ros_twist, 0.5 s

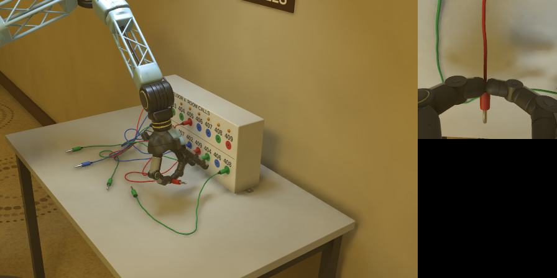R 647 -320 88, 11 -15 -98, 94 35 5, 0, tips 0 -14 157, 30 120 161, 0 7 160, -30 120 161. Base. Camera 136 -1589 888, 40 81 -43, 90 -43 3

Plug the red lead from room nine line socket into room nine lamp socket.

twist: {linear: {x: 0.035, y: -0.003, z: 0.101}, angular: {x: 0.15, y: 0.10, z: 0.94}}
gripper: {position: 0.000}
thumb: {thumb_x: 0.000, thumb_y: 0.000, thumb_z: 0.000}
index: {index_x: 0.000, index_y: 0.000, index_z: 0.000}
middle: {middle_x: 0.000, middle_y: 0.000, middle_z: 0.000}
ring: {ring_x: 0.000, ring_y: 0.000, ring_z: 0.000}
cmd_vel: {linear: {x: 0.000, y: 0.000}, angular: {z: 0.000}}
